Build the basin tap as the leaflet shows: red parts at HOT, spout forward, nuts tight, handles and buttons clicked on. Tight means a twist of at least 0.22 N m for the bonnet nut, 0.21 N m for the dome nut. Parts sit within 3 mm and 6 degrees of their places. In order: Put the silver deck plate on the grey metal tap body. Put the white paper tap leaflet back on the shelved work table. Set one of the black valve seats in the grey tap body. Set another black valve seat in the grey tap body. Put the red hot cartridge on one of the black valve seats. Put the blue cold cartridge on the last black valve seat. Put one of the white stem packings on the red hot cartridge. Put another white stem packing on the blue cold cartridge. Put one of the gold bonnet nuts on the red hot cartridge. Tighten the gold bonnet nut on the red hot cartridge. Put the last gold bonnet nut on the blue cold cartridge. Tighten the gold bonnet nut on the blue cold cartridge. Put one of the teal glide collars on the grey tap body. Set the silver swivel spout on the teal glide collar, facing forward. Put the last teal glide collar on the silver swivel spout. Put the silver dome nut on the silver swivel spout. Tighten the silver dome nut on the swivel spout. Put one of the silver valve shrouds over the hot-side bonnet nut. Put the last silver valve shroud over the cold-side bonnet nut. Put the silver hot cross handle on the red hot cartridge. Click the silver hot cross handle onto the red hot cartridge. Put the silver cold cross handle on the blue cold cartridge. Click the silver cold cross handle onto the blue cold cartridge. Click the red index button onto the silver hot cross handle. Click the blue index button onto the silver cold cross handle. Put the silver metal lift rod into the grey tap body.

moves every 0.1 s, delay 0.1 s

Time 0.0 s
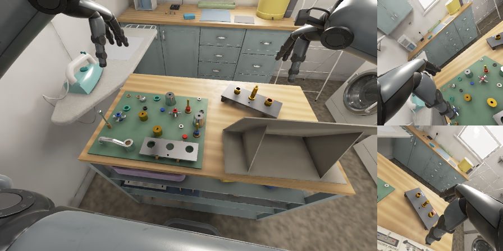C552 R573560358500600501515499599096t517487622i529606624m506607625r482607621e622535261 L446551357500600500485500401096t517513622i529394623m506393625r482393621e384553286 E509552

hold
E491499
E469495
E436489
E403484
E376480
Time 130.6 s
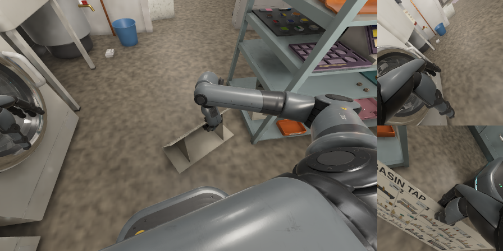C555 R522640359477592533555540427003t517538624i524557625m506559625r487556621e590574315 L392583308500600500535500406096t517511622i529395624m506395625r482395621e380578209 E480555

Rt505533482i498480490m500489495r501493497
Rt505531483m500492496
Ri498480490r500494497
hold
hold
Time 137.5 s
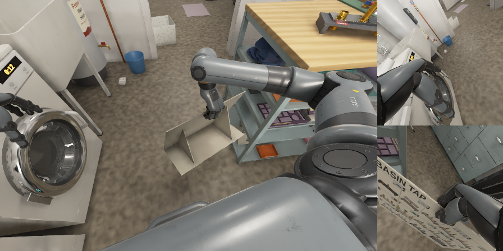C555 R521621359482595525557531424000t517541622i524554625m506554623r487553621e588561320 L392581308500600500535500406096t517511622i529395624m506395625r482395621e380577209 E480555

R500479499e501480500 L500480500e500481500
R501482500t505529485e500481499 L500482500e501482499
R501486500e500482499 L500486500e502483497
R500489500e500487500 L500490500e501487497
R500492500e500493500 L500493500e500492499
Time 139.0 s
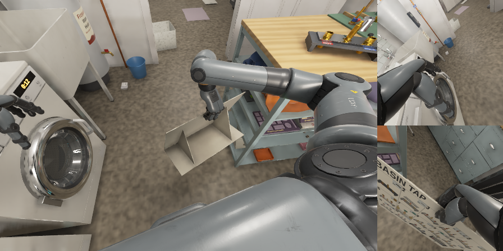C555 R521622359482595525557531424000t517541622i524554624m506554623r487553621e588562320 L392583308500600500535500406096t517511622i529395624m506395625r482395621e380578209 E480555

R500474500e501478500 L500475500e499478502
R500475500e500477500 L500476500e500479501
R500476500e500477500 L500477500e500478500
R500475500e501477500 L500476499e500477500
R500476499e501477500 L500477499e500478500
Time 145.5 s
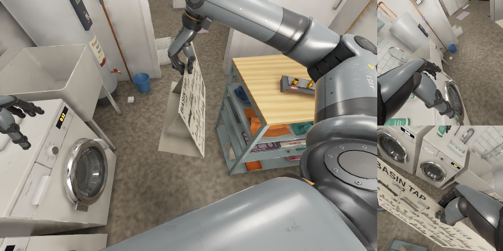C555 R497576366531595498405531506000t517541622i524554624m506554623r487553621e581545327 L392583308500600500535500406096t517511622i529395624m506395625r482395621e380578209 E480555

R494486502501519500500
R494486502501518500500
R494486502500518500500e495489502
R493485503500519499500
R494485503500519499500
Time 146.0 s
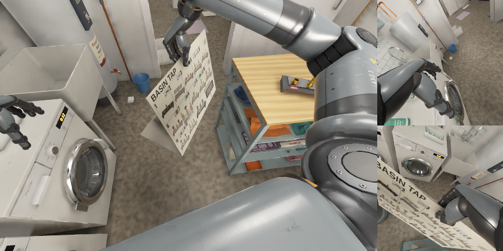C555 R493569367528595488413530538000t517541622i524554624m506554623r487553621e579541328 L392583308500600500535500406096t517511622i529395624m506395625r482395621e380578209 E480555

R494486502500518500500
R494487502500518500500
R495488502501516500500
R496490502501512500500
R497493501500507500500
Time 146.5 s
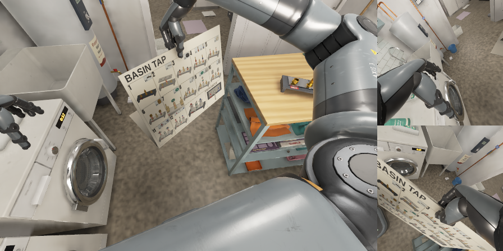C555 R490562369522595479431531565000t517541622i524554624m506554623r487553621e576537329 L392582308500600500535500406096t517511622i529395624m506395625r482395621e380578209 E480555

R499496500500504500500
hold
hold
Rt506529485m500494497
hold
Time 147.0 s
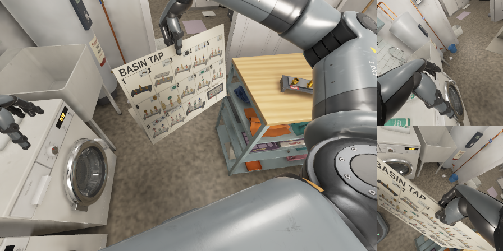C555 R489560369520595477436530571000t517541622i524554624m506554623r487553621e575537329 L392582308500600500535500406096t517511622i529395624m506395625r482395621e380578209 E480555

hold
hold
R500499499
hold
hold
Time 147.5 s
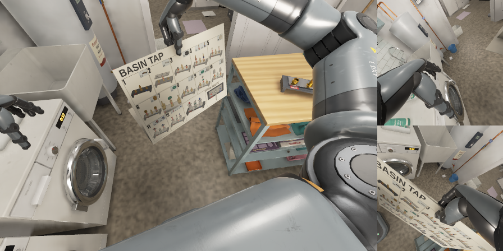C555 R489560369520595477436530570000t517541622i524554624m506554623r487553621e575537329 L392583308500600500535500406096t517511622i529395624m506395625r482395621e380578209 E480555

hold
B502500499
B506500496
B513500491
B521500486
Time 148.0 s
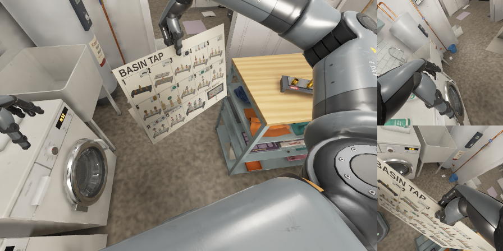C554 R489560369520595478436530570000t517541622i524554624m506554623r487553621e575537330 L392582308500600500535500406096t517511622i529395624m506395625r482395621e380578209 E480555

R499501503 L500501503 B528500482
B534499479
R500501502 B540499475
L501500501 B546499472
B551499470
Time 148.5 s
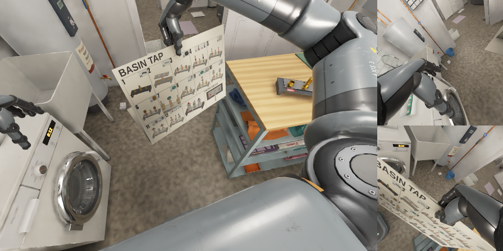C554 R489560369520595478436530570000t517541622i524554624m506554623r487553621e575537329 L392582308500600500535500406096t517511622i529395624m506395625r482395621e380578209 E480555

R500499501t504529485i498477487 B556498466
B560498463
B564498462
B566498461
B568497459
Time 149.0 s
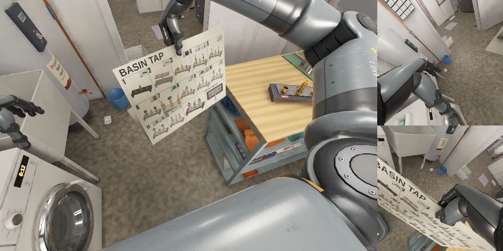C555 R489560369520595477436530570000t517540622i524554624m506554623r487553621e575537329 L392582308500600500535500406096t517511622i529395624m506395625r482395621e380578209 E480555

B570497457
L501500501 B570497458
B570497459
B570497458
B568497460
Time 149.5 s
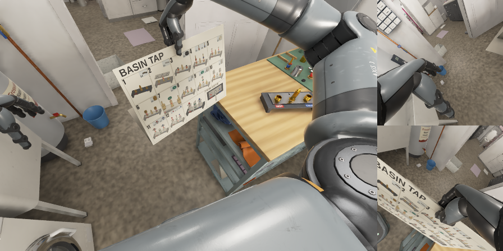C555 R489560369520595477436530570000t517540622i524554624m506554623r487553621e575537329 L392583308500600500535500406096t517511622i529395624m506395625r482395621e380578209 E480555

B566497461
B563497463
B559498466
B554498469
B549498471
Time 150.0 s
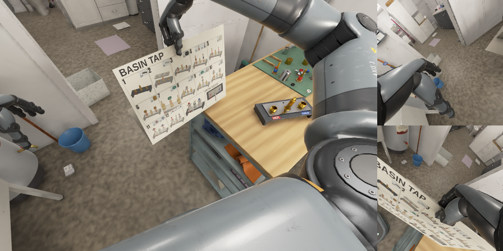C555 R489561369520595477436531570000t517540622i524554624m506554623r487553621e575537328 L392583308500600499535499406096t517511622i529395624m506395625r482395621e380578208 E480555

B544498474
B538499479
B532499483
L500499497 B525499485
B519499489
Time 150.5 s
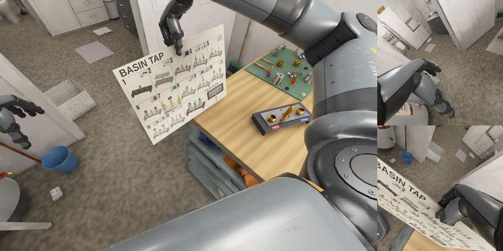C555 R489561369520595477436531570000t517540622i524554624m506554623r487553621e575537328 L392583308500600499535499406096t517511622i529395624m506395625r482395621e380578208 E480555

B512499494
R500498497
hold
hold
hold
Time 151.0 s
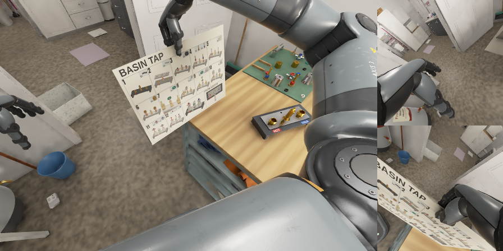C555 R489561369520595477436531570000t517540622i524554624m506554623r487553621e575537329 L392583308500600499535499406096t517511622i529395624m506395625r482395621e380578209 E480555

hold
hold
hold
R500498499
hold
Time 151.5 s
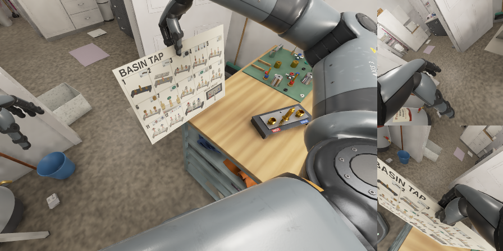C555 R489561369520595477436530570000t517540622i524554624m506554623r487553621e575537329 L392583308500600500535500406096t517511622i529395624m506395625r482395621e380578209 E480555

hold
R504500501 B500500500
R508500503
R516501506500499500500
R523502508
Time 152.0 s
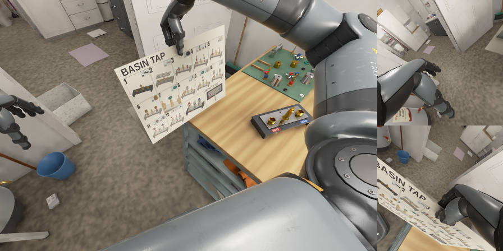C555 R490561369520595477436530570000t517540622i524553624m506554623r487553621e576537329 L392583308500600500535500406096t517511622i529395624m506395625r482395621e380578209 E480555

R530503510500498500500
R534503512
R536504513500498499500
R536504513500498499500
R536504513500498500500
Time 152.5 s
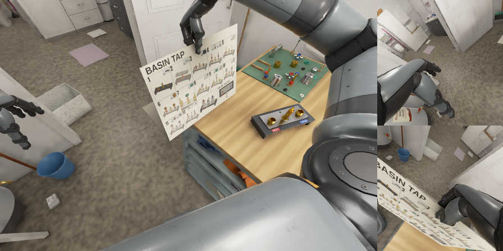C555 R507563376521595478434530568000t517540622i524554624m506554623r487553621e586538324 L392582308500600500535500406096t517511622i529395624m506395625r482395621e380578209 E480555

R536504513500498500500
R536503513500498500500
R535503512500498499500
R535504513500498499500e511496490
R535504513e510495490
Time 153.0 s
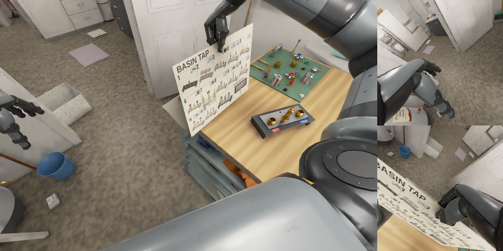C555 R526566383522595479431530566000t517540622i524553624m506554623r487553621e594537317 L392582308500600500535500406096t517511622i529395624m506395625r482395621e380578209 E480555

R535503512500498500500
R533504511
R527504510500498500500
R521505508500499499500t505529486i498477488
R513506505
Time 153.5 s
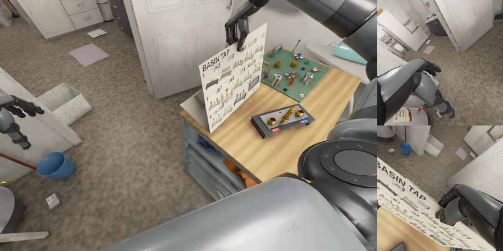C555 R544568390523595480429530563000t517540622i524554624m506554623r487553621e599536313 L392582308500600500535500406096t517511622i529395624m506395625r482395621e380578209 E480555

R507507502499500499500
R503508501499500499500
R501509500499500498500
R501509500499500498500
R500509500499500499500
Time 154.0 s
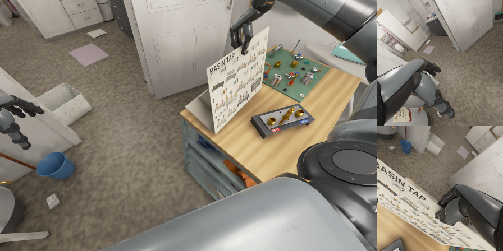C555 R548573391525595479429533563000t517540623i524553624m506554623r487553621e599537313 L392583308500600500535500406096t517511622i529395624m506395625r482395621e380578209 E480555

R499509500499500499500
R498508501499500498500
R495506504499500498500
R492504507499500498500
R491504508498500498500
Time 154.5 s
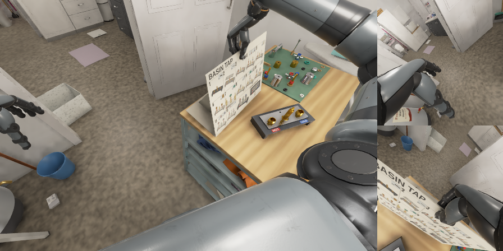C555 R547578392527593477430536562000t517540623i524553624m506554623r487553621e598540315 L392582308500600500535500406096t517511622i529395624m506395625r482395621e380578209 E480555

R490504508
R491503507499500498500
R492504507499500498500
R493504507498500498500
R494504506498500497500
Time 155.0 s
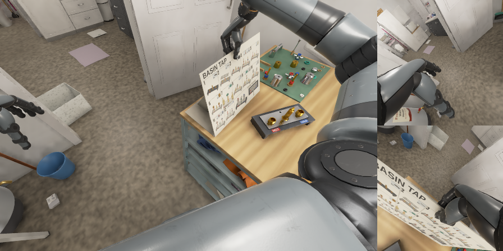C555 R543580397530592474431540561000t517540623i524553624m506554623r487553621e591542320 L392583308500600500535500406096t517511622i529395624m506395625r482395621e380578209 E480555

R493505507498500497500
R493505506498500497500
R494504505498500498500
R495503504499500498500
hold
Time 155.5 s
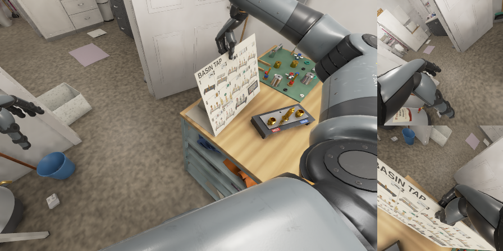C555 R539583400534589469433546559000t517540623i524553624m506554623r487553621e584544325 L392583308500600500535500406096t517511622i529395624m506395625r482395621e380578209 E480555

hold
R500499500
hold
hold
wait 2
R500500500t503516494i499488495m500497499r500498499
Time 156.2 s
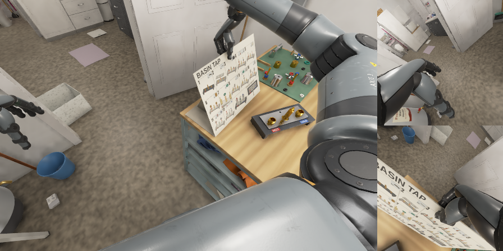C555 R539583401535588469434547559000t517540623i524553624m506554623r487554621e582544326 L392583308500600500535500406096t517511622i529395624m506395625r482395621e380578209 E480555

Rt500499500i500499500m500499500r500499500
Ri500501500m500501500r500501500
Rt500499500i500501500m500502500r500502500
Rt500499500i500502500m500503500r500503500
R501500499t500498500i500502500m500503500r500503500
Rt500490500i501510499m500509500r499509500
Rt500486500i502517499m500514500r499514500
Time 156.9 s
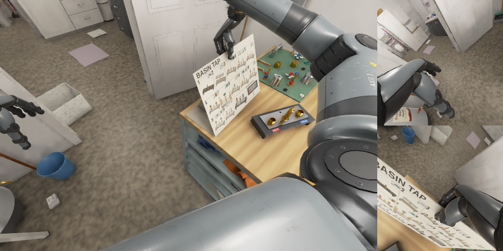C555 R539584401535588469434547559004t517537623i524557625m506557624r487557621e582544326 L392583308500600500535500406096t517511622i529395624m506395625r482395621e380578209 E480555

Rt500486501i502519499m500514501
Rt500491500i501510500m500508501r499509500
Rt500496500i500502501
Ri500497501
hold
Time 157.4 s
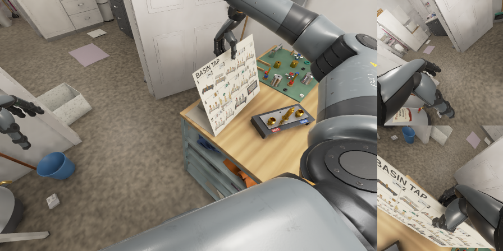C555 R539584401535588469434547559035t517522623i526575624m506572624r485572621e582544326 L392583308500600500535500406096t517511622i529395624m506395625r482395621e380578209 E480555

hold
hold
hold
R499497501
R497493503
R494487505
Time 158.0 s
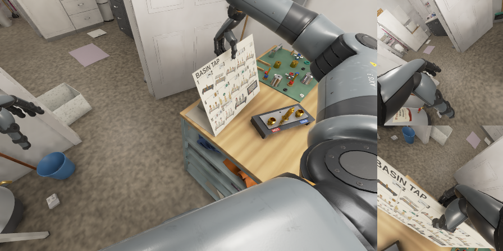C555 R539583401535588469434547559034t517521623i526572625m506572625r485572621e582544326 L392582308500600500535500406096t517511622i529395624m506395625r482395621e380578209 E480555

R491479508
R490475510
R489474511
R489474508e479484508
R488473504
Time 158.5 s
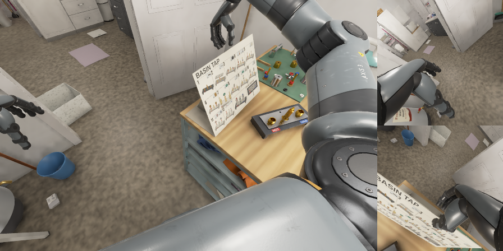C555 R534571406535588469434547559034t517521623i526572625m506572625r485572621e573540330 L392583308500600500535500406096t517511622i529395624m506395625r482395621e380578209 E480555

R487475493503502503500
R485478476507506506500
R485479463511509508500
R485480456512509510500
R484481453511510510500
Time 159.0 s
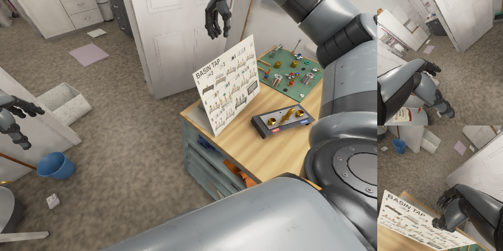C555 R525559395524594478436533569034t517521623i526572625m506572625r485572621e580536326 L392583308500600500535500406096t517511622i529395624m506395625r482395621e380578209 E480555

R482482453511510510500
R482484455511510510500
R483485457510509510500
R487487463508507509500
R491491474506505506500
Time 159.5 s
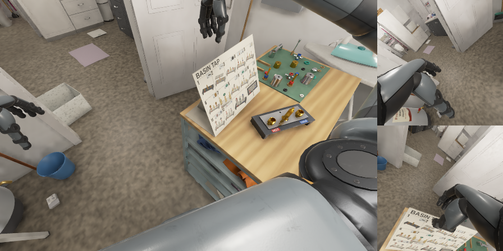C555 R516550372504600496446506584034t517521623i526572625m506572625r485572621e600532311 L392583308500600500535500406096t517511622i529395624m506395625r482395621e380578209 E480555

R495495486503503503500
hold
hold
hold
hold
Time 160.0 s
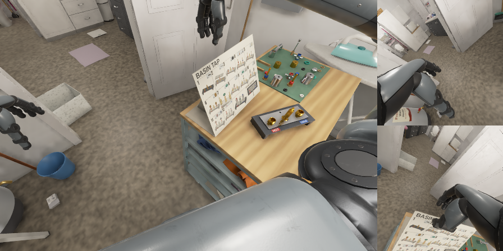C555 R514548367500600500449500586034t517521623i526572625m506572625r485572621e604529306 L392583308500600500535500406096t517511622i529395624m506395625r482395621e380578209 E480555

B498500500
B492500500
B482500500
B472500500
B463500499
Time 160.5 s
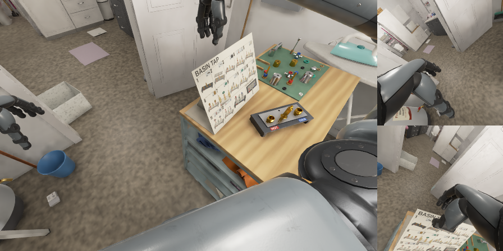C555 R514549367500600500449501586034t517521623i526572625m506572625r485572621e604529305 L392583308500600499535499406096t517511622i529395624m506395625r482395621e381578207 E480555

B456500499
B449500499
B442500499
B437500499
B434500500
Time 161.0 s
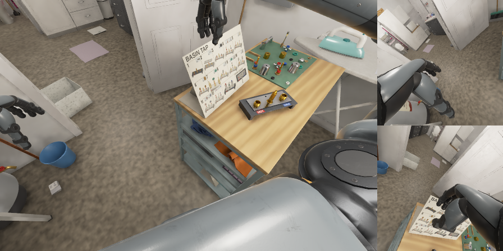C555 R514548367500600500449500586034t517521623i526572625m506572625r485572621e604529305 L392583308500600499535499406096t517511622i529395624m506395625r482395621e380578208 E480555

B431500500
B431500500
B432500500
B433500501
B436500501
